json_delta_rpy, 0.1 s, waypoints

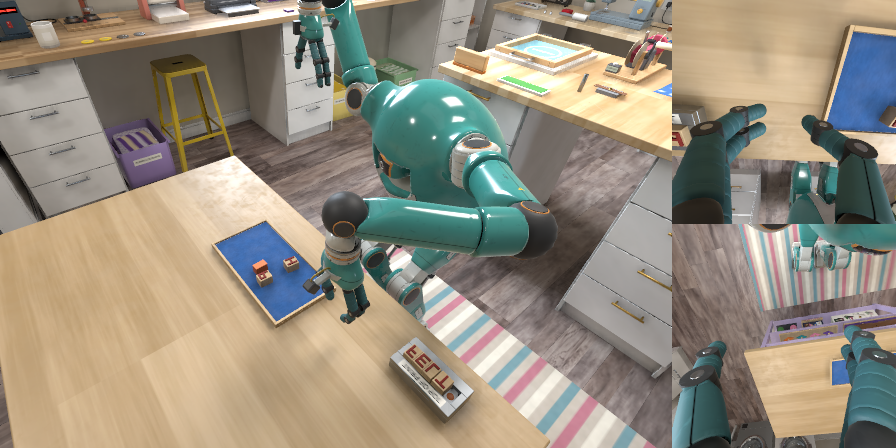R 292 -230 303, 0 0 -100, 0 100 0, 126, tips 0 -75 146, 12 74 147, -12 74 147. L 544 333 76, -2 -4 -100, 15 -99 3, 39, tips 0 29 146, 12 -27 147, -12 -28 146. Base. Camera 807 711 686, -41 -63 -66, -85 53 3

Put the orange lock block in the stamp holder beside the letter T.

{"right": {"position": {"x": 0.0, "y": -0.2, "z": -0.1}, "rotation": {"roll": 0.1, "pitch": 0.0, "yaw": 0.0}}, "left": {"position": {"x": 39.4, "y": -107.0, "z": 0.0}, "rotation": {"roll": 0.9, "pitch": 0.0, "yaw": 38.4}, "thumb": {"thumb_x": 0.0, "thumb_y": -0.2, "thumb_z": 0.0}, "index": {"index_x": 0.0, "index_y": 0.1, "index_z": 0.0}, "middle": {"middle_x": 0.0, "middle_y": 0.2, "middle_z": 0.0}}, "base": {"forward": -0.1, "left": 0.1, "turn_left": 0.0}}
